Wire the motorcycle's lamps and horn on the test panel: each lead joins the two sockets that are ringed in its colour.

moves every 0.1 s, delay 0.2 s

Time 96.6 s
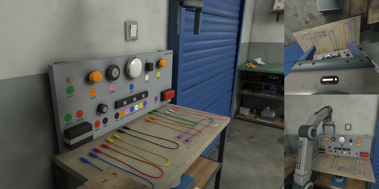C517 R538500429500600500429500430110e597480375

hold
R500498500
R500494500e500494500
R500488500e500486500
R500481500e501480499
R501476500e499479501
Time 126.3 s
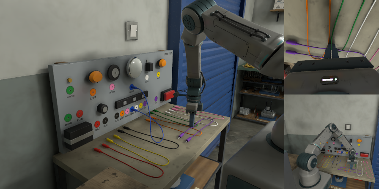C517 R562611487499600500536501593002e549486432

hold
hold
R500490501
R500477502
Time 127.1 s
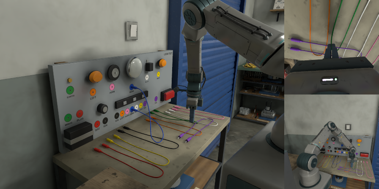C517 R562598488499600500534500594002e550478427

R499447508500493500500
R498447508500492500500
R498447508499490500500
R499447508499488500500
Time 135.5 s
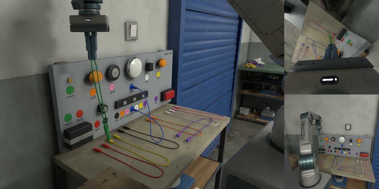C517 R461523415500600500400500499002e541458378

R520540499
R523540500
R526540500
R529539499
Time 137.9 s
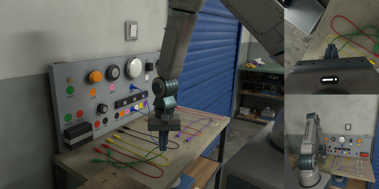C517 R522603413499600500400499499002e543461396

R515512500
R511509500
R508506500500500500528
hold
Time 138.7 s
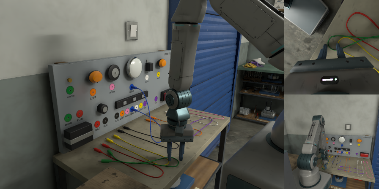C517 R530610413499600500400499499030e543465404

R499489501501498500493
R495478501502496500500
R485473501506488500500
R475475501511481501500
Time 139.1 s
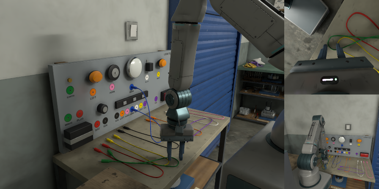C517 R530607414499600501400499497023e545462400

R468480501513475502500
R466486501514474504500
R464491501514473505500
R463494500513473506500
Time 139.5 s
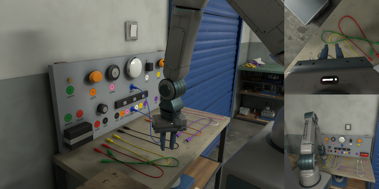C517 R518597414492598517407499464023e543457382

R463497498513473508500
R463498498512473509500
R463499497510473510500
R462499497509473511500
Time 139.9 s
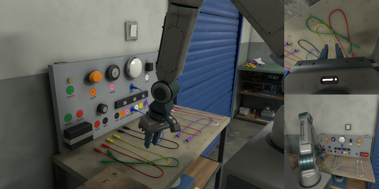C517 R504596413476593527424500435023e539459374

R464499498508474513500
R464498498507474513500
R465497498506474513500
R466497498504475513500
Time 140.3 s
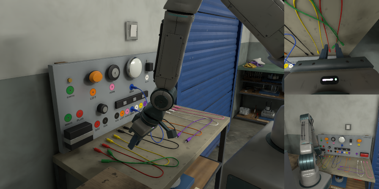C517 R489595412451583525455500411023e537463381

R472498498502479512500
R479498499501484509500
R489498500501491505500
R496499500500496502500
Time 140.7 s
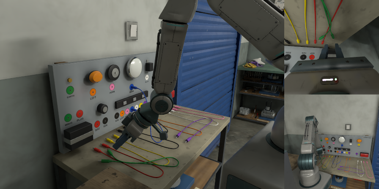C517 R476594411432572510486500401023e535468391

R500500500
hold
hold
hold
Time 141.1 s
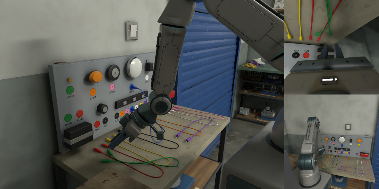C517 R474594410429570505492500400023e535468393

R496508501
R491516501500498500500
R486524502500497500500
R486526502500497500500
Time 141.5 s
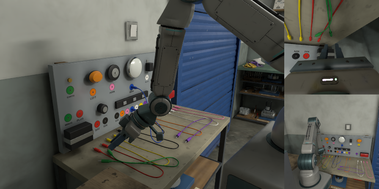C517 R471598411429570504494500400023e533471394

R489524501
R494520500500498500500
R498516500
R500513501e491512496
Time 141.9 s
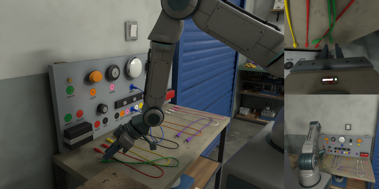C517 R467607411429570502497500400023e527481397

Re494507496
R500502499
hold
hold
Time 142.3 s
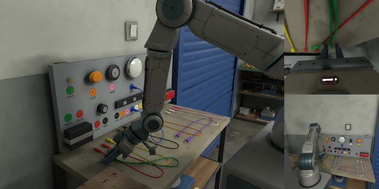C517 R467610411429570502497500400023e525484396

R500500500501500500477
hold
hold
hold
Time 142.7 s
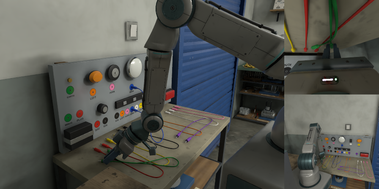C517 R467610411429570503497501400011e525484396

hold
hold
R500489500
R499477500499501500500
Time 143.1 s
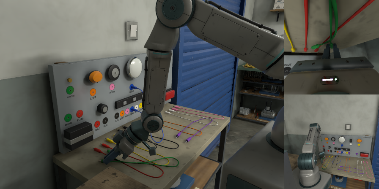C517 R467610411429570502497501400011e525484396

R496465501500503500500
R492460502500506500500
R485459502500511500500
R481462502500516500500
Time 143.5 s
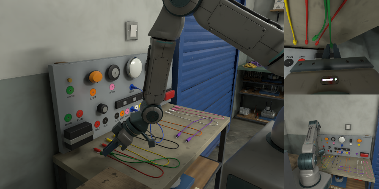C517 R465598412429570505493500400011e531473393

R479464502500518500500
R478465503500518500500
R478465504501517500500
R478465503501517500500
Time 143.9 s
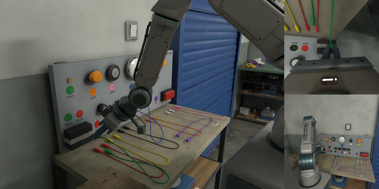C517 R457582412432570522469500405011e535464380

R479466502500517500500
R481467502500517500500
R484472503501514500500
R487478501501510500500
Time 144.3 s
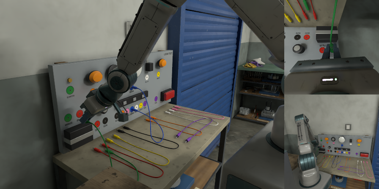C517 R449568413440571537447499415011e536462362

R493488501501506500500
hold
R500500501
hold
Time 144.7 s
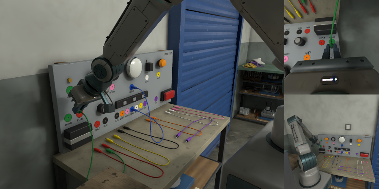C517 R445562413444570543439500421011e535465351

hold
hold
R500500500
hold
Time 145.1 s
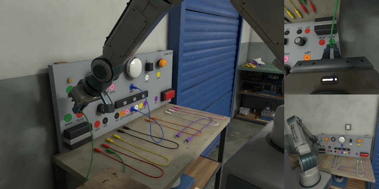C517 R445562413444570543439500421011e535465351

R498506501
R495517504499500500500
R491524507
R489523509
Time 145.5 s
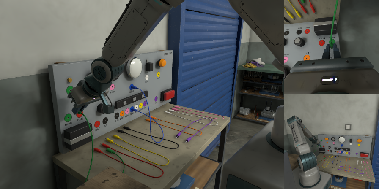C517 R444565414444571543439500421011e533467352

R489516508
R490508507
R491502507
R492500506
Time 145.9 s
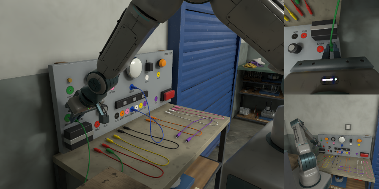C517 R439573418444571543439500421011e527473356

R495499505
R496500503
hold
R499500501
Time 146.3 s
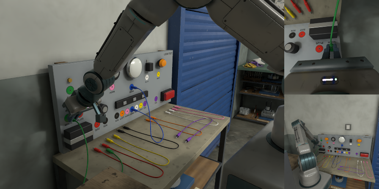C517 R437573419444571543439500421011e526474358

hold
R497500502
R494500505
R491500507
R490500508
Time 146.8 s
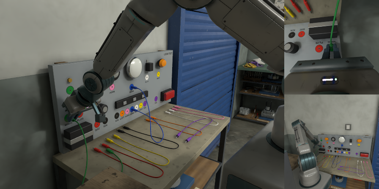C517 R437573419444571543439500421011e526475358

R490500507
hold
hold
hold
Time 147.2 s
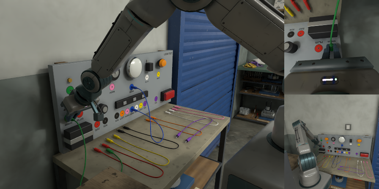C517 R436573420445572542439500421011e525475359

R497499502
R501499499
R502499498
hold
hold
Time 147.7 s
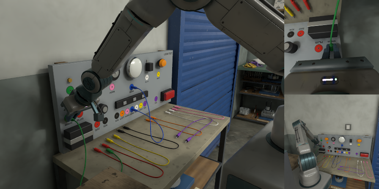C517 R436573420444571543439500421011e526475359

R502499499500500500512
hold
hold
hold
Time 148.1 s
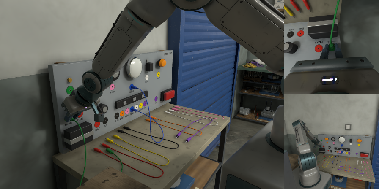C517 R436573420444571543439499421023e526474359

R501499499
R507493495
R515486489
R526484487500501500500
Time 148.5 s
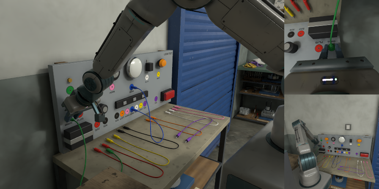C517 R437572419444571543439500421023e527473358

R533489489500502500500
R538504498500503500500
R540521507500504500500
R538534512500505500500
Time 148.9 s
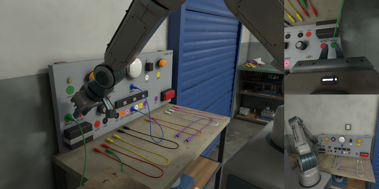C517 R450568415444571544438499422023e534465353

R535539512500506500500
R532540511500505499500
R529538511500505499500e484519508
R524532510500504500500e486518507
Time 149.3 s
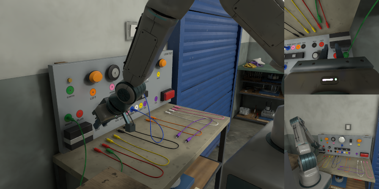C517 R465583420448571548432500427023e530469357

R519525507500503500500e489515506
R511514504e494509504
Re498503501
hold
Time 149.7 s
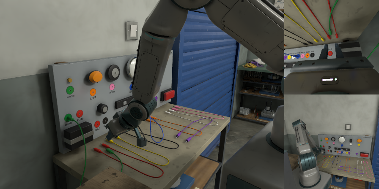C517 R473594423450571550429500430023e526475359

hold
R495511505500499500496
R491524510500498500500
R489532512500498500500
R490531511500497500500
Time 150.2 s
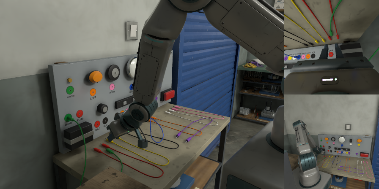C517 R472597424450571550429500429019e523479362

R495526506
R498519503
R500510500
hold
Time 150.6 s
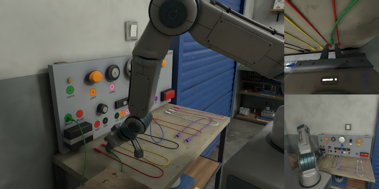C517 R468609428449571548431500427019e517489367

hold
R500502499499500500500
R500502499499500500481
hold
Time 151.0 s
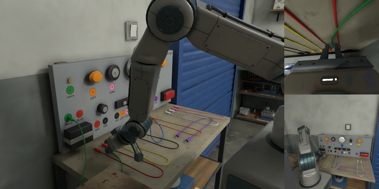C517 R468610428448570549431500427019e517490367

hold
hold
hold
hold
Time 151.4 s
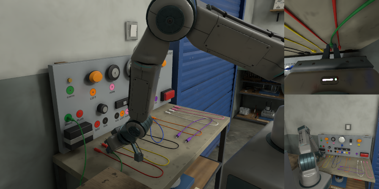C517 R468610428448570549431500427011e517490367

R500489499
R499474499
R496458497
R492451494500499500500
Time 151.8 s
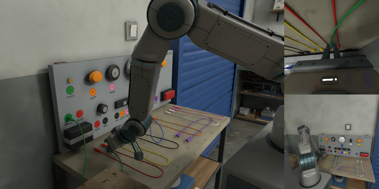C517 R468605428448571548432499427011e519485367

R486448489500498500500
R482447487500497500500
R479447485500497500500
R478448486501497500500
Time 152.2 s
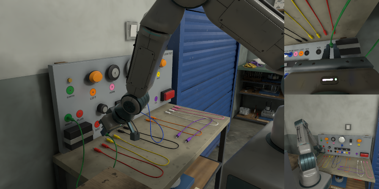C517 R463584424447571546434499425011e529470362

R477450487501497500500
R475453489500496500500
R476464493500497500500
R480477498500498500500
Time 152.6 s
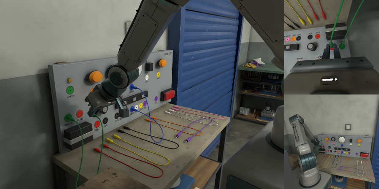C517 R453563418445571544437500422011e538461355

R487490499
R495497500500499501500
R500500500
hold
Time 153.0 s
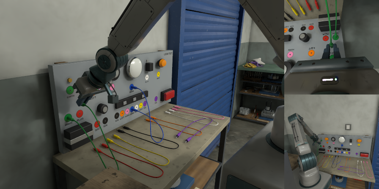C517 R448557417444571543439499421011e538461355

hold
R497489503
R493478506
R490474509
